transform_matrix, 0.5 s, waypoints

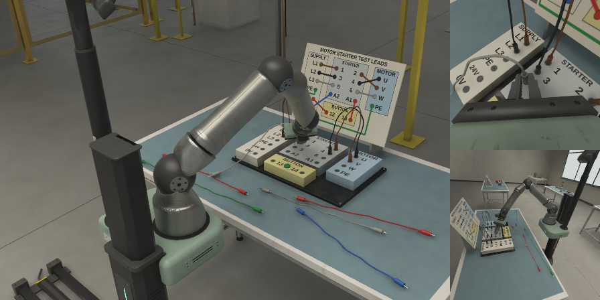R 662 74 935, 43 57 -70, 79 -61 0, 12. Base. Camera -710 -1002 1888, 60 63 -49, 70 -71 -7
matrix: 0.424 0.795 0.434 0.662 0.558 -0.607 0.566 0.074 0.713 0.002 -0.701 0.935; gripper: 0.012
base: 0.000 0.000 0.000

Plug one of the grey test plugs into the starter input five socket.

matrix: 0.415 0.796 0.440 0.661 0.546 -0.605 0.579 0.074 0.727 0.000 -0.686 0.919; gripper: 0.000
